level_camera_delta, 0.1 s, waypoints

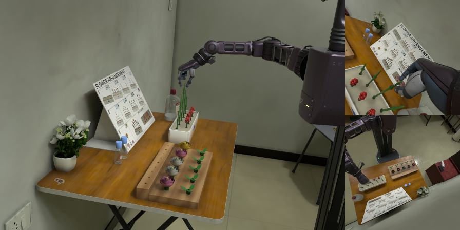R 78 385 1611, -9 100 -2, -98 -9 -15, 8, tips 12 24 104, 13 52 105, 6 37 59, -8 34 53, -18 33 47. Base. Camera 616, 2 31 95, 100 -7 0

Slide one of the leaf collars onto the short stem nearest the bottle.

R500500500500502500498t500503501i500500501m500500502r500500502l500500501 B500500500
